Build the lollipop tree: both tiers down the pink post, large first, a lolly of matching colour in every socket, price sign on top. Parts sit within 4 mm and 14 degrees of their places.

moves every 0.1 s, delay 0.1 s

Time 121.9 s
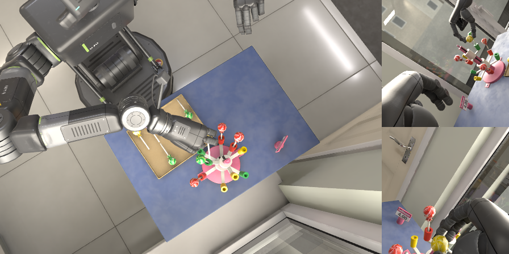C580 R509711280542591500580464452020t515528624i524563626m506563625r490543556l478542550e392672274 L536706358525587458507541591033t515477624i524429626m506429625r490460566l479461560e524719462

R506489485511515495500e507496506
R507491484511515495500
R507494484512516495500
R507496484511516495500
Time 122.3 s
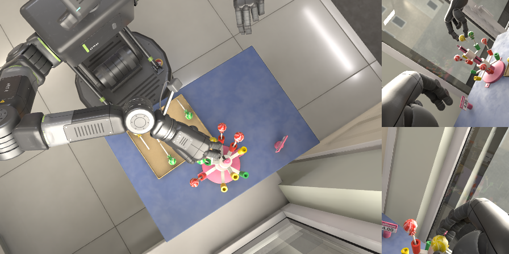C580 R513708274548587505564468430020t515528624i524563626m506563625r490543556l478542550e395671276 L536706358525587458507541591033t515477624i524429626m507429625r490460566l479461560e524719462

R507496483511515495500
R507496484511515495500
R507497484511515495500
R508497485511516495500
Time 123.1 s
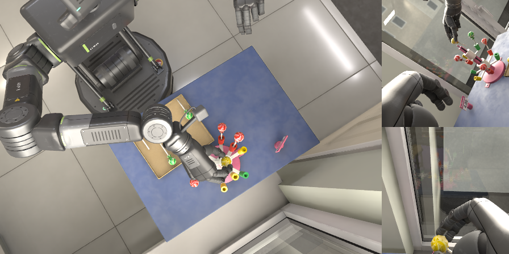C580 R521705261562578508524491403020t515528624i524563626m506563625r490543556l478542550e405673278 L536706358525587458507541591033t515477624i524429626m506429625r490460566l479461560e524719462

R508497487512516497500
R508496487512515497500
R508496487511515497500
R508497487512516497500
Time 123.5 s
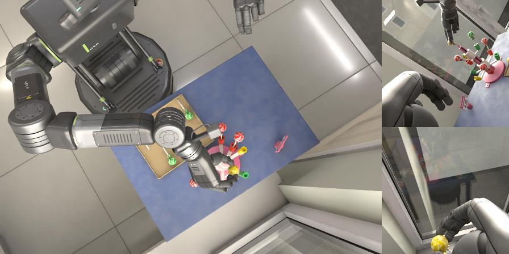C580 R525704256567574507505505400020t515528624i524563626m506563625r490543556l478542550e411675280 L536706358525587458507541591033t515477624i524429626m506429625r490460566l479461560e524719462

R509497488512515497500
R509497489512515497500
R508496488512515497500
R507499490512515497500
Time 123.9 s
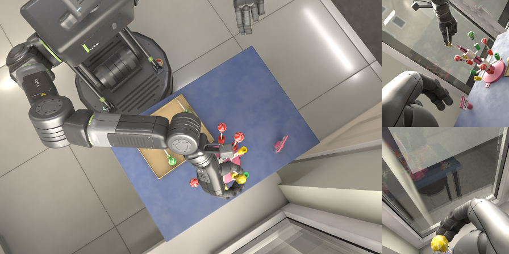C580 R530703250571570504481525405020t515528624i524563626m506563625r490543556l478542550e423679285 L536706358525587458507541591033t515477624i524429626m507429625r490460566l479461560e524719462

R505503493511514497500
R502507496509512498500
R499509499506508498500
R497507501503505499500
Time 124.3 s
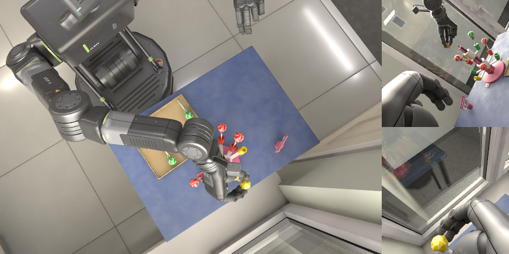C580 R532705248574567501468537413020t515528624i524563626m506563625r490543556l478542550e429683288 L536706358525587458507541591033t515477624i524429626m506429625r490460566l479461560e524719462

R496503501
hold
Rt503513497i499490497
hold
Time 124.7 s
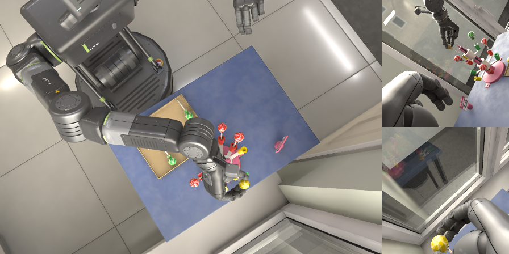C580 R531707248574567500465539415020t515528624i524563626m506563625r490543556l478542550e429683288 L536706358525587458507541591033t515477624i524429626m506429625r490460566l479461560e524719462

hold
R499501501
R499503502
R498505502
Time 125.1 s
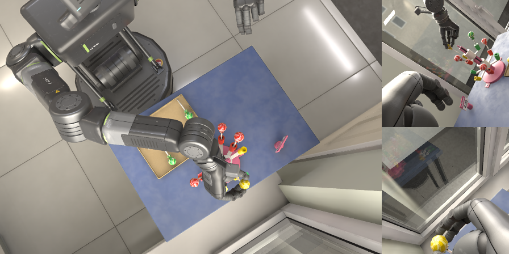C580 R531708249574567500466539414020t516528624i525563626m506562625r490543556l478542550e429683288 L536706358525587458507541591033t515477624i524429626m506429625r490460566l479461560e524719462

R497504501
R497504501
R498504502
R498505502
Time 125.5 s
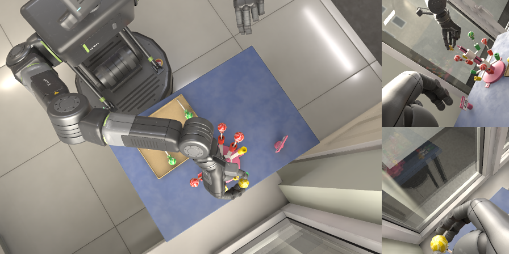C580 R531710249574567500466538414020t516528624i525563626m506562625r490543556l478542550e427683286 L536706358525587458507541591033t515477624i524429626m506429625r490460566l479461560e524719462

R497505502
R497505502
R497504501
R498504501t501513497m500496499
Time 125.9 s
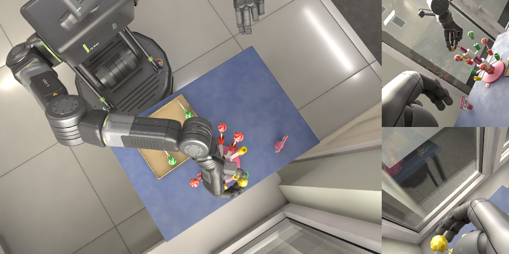C580 R531713250574567500466539414020t516528624i525563626m506562625r490543556l478542550e426683285 L536706358525587458507541591033t515477624i524429626m506429625r490460566l479461560e524719462

R498504502
R499504502
R498504502
hold
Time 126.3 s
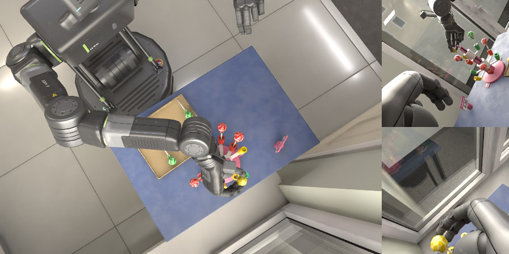C580 R531715250574567500466539414020t515528624i525562626m506563625r490543556l478542550e426683285 L536706358525587458507541591033t515477624i524429626m506429625r490460566l479461560e524719462

hold
hold
R499499500t502511497i498492497m500497498
Rt501505499i499497499m500499499
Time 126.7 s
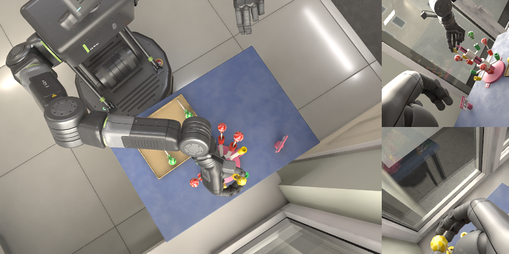C580 R530715250574567500466539414020t515528624i525562626m506563625r490543556l478542550e426683284 L536706358525587458507541591033t515477624i524429626m506429625r490460566l479461560e524719462

Rt500499500i500501500m500501500
Rt500499500i500501500
Rt500498500i500502500m500502500
Rt500498500i500502500m500503500
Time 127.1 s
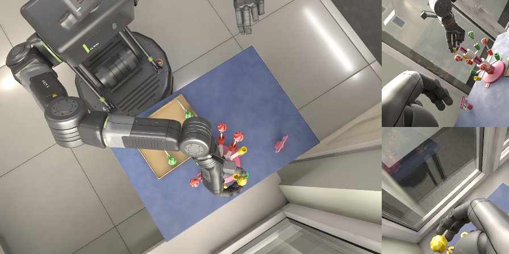C580 R531715250574567500466539414024t515525625i525565626m506564625r490543556l478542550e426684285 L536706358525587458507541591033t515477624i524429626m506429625r490460566l479461560e524719462

Rt500496500i500504500m500505500
Rt500496500i500507500m500506500r500499502l500499501
Rt500498500i499505499r500498506l501498505
Rr500498504l501497505
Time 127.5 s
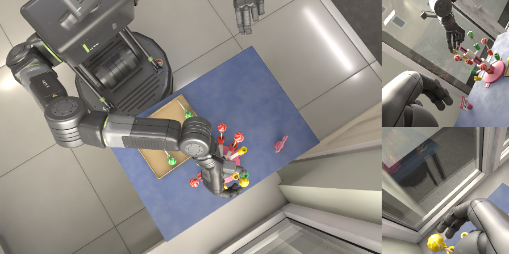C580 R531715250574567500466539414034t515522624i524571626m506570625r490542558l478541552e426684285 L536706358525587458507541591033t515477624i524429626m506429625r490460566l479461560e524719462

Rr500498506l501499505
Rr500499505l500500504
Rl500500503
Rr500500502
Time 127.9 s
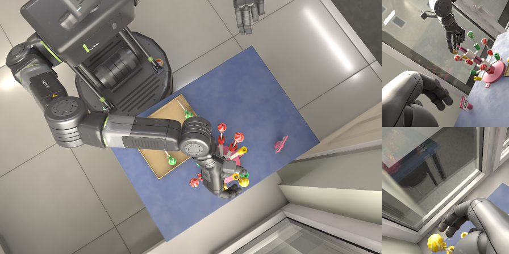C580 R531715250574567500466539414034t515522624i524571625m506571625r490540565l478539559e426684285 L536706358525587458507541591033t515477624i524429626m506429625r490460566l479461560e524719462

Rt500501500r500500501l501500501
Rr500500501
R496496500
R492489500
R484483501501501501500
R471480506500502504500
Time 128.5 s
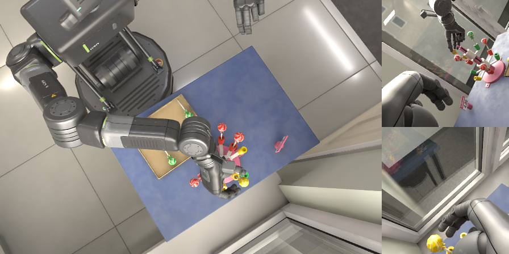C580 R529713250574567500465539414033t515523624i524571625m506571625r490540566l479539559e424681284 L536706358525587458507541591033t515477624i524429626m506429625r490460566l479461560e524719462

R460484513500504509500
R453492521500506514500
R451501526500507517500
R451506527500507517500
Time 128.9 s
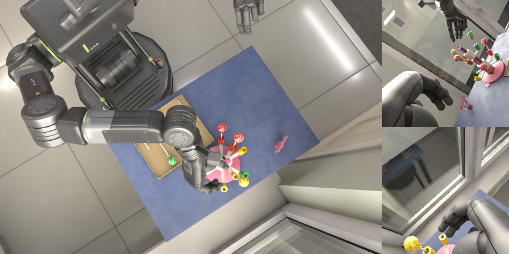C580 R513709257564577496455533417033t515523624i524571625m506571625r490540566l479539559e414673284 L536706358525587458507541591033t515477624i524429626m506429625r490460566l479461560e524719462

R450509528500507517500
R451512528500506517500
R452515528501506516500
R454518528502505515500
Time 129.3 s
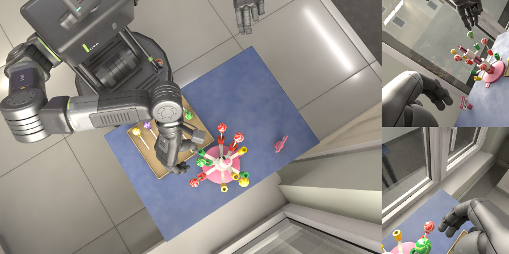C580 R492713268544589490441521422033t515523624i524571625m506571625r490540566l479539559e407667286 L536706358525587458507541591033t515477624i524429626m506429625r490460566l479461560e524719462

R454520528502505515500
R455522528503505515500
R456525528504505514500
R458527526505504514500
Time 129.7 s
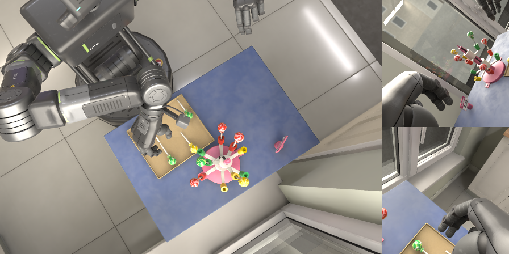C580 R474722279525596491433510427033t515523624i524571625m506571625r490540566l479539559e403665285 L536706358525587458507541591033t515477624i524429626m506429625r490460566l479461560e524719462

R459529525506504514500e498501497
R461528524507504513500e500502497
R466525522506504511500e501503497
R475518516504503509500
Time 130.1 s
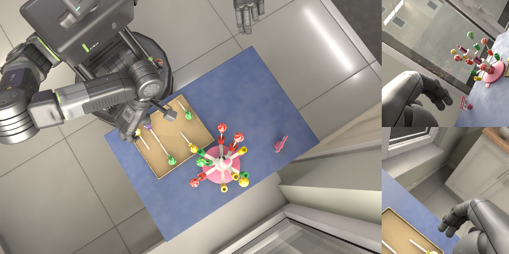C580 R457734290507600497428503431033t515523624i524571625m506571625r490540566l479539559e401666284 L536706358525587458507541591033t515477624i524429626m506429625r490460566l479461560e524719462

R484511509503506506500
R492505504502515503500
R497501501501527501500
R499500500500541500500e510502503
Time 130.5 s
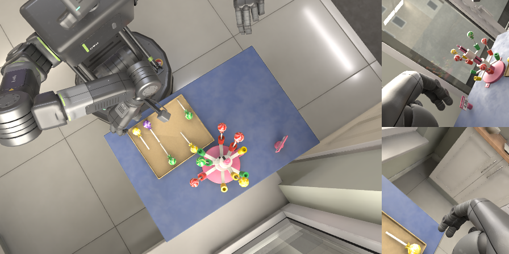C580 R451738293500600500418500443033t515523624i524571625m506571625r490540566l479539559e404667283 L536706358525587458507541591033t515477624i524429626m506429625r490460566l479461560e524719462

R499499500500551500500
R499499500500554500500e503502499
R499499500501555500500
R499499500501555500500e489508487
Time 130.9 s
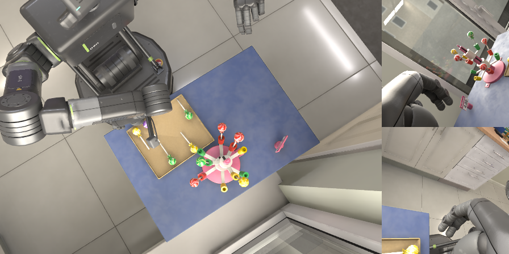C580 R452738293500600500400500500033t515523624i524571625m506571625r490540566l479539559e405668283 L536706358525587458507541591033t515477624i524429626m506429625r490460566l479461560e524719462

R498499500500556500500e480514478
R498499499500555500500e472518473
R498499500500555500500e464521471
R498499500501555500500e458522473
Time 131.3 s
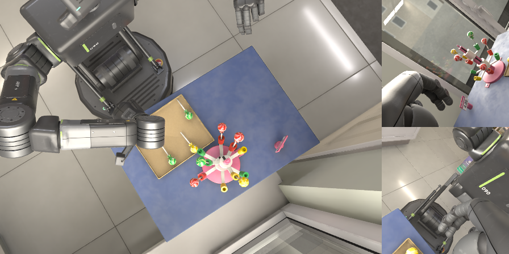C580 R452738293500600500437500578033t515523624i524571625m506571625r490540566l479539559e394675273 L536706358525587458507541591033t515477624i524429626m506429625r490460566l479461560e524719462

R498499500500555500500e453518479
R498499500500555500500e450515485
R498499501500555500500e449514490
R499499501500555500500e449516493
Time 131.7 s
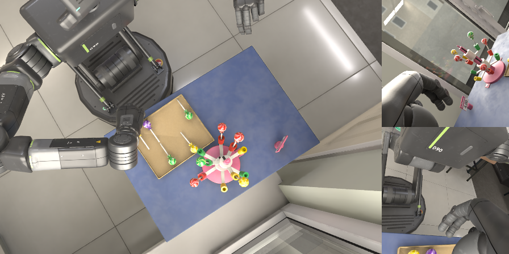C580 R452738293500600500510500599033t515523624i524571625m506571625r490540566l479539559e374681266 L536706358525587458507541591033t515477624i524429626m506429625r490460566l479461560e524719462

R499498500500552500500e454518495
R499498500501541499500e465514498
R499499500501527499500
R501501501500511499500
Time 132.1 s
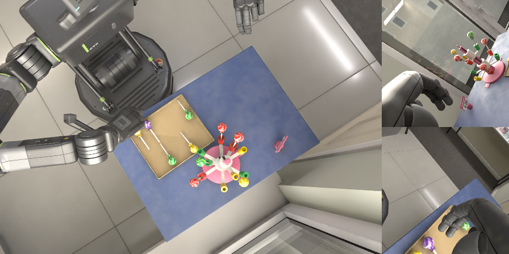C580 R452738293501600501568499573033t515523624i524571625m506571625r490540566l479539559e360686266 L536706358525587458507541591033t515477624i524429626m506429625r490460566l479461560e524719462

R502503501498497500500
R504506501497488499500
R505507501497484499500
R506508500496482498500
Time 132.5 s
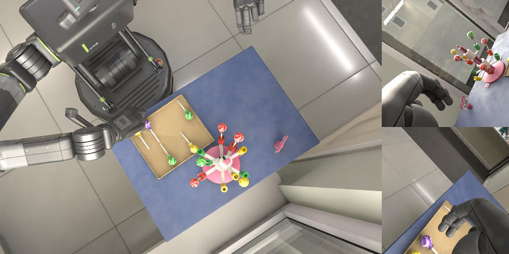C580 R453740293502600498565500576033t515523624i524571625m506571625r490540566l479539559e364687264 L536706358525587458507541591033t515477624i524429626m506429625r490460566l479461560e524719462

R507508501496481498500
R507509501496481498500
R507509500496481499500
R507508500496481498500
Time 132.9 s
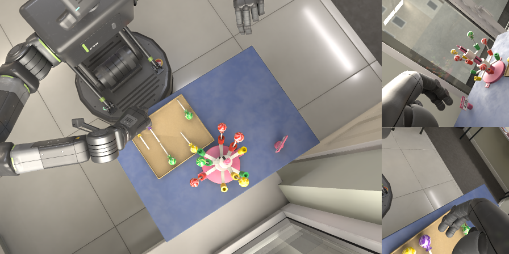C580 R456743293505600494546503589033t515523624i524571625m506571625r490540566l479539559e370689263 L536706358525587458507541591033t515477624i524429626m506429625r490460566l479461560e524719462

R507507499496481498500
R507507499496481499500
R508507499496481500500
R508506498495481500500
